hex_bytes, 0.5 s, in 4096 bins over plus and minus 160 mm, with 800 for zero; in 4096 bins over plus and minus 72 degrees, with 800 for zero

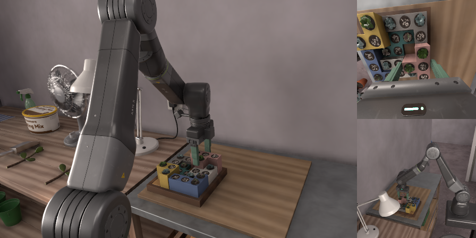R 38 473 861, -1 100 0, 54 0 84, 76. Camera 567, -3 36 93, 100 9 0

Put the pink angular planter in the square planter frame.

7EE6F43B580A7F6800500
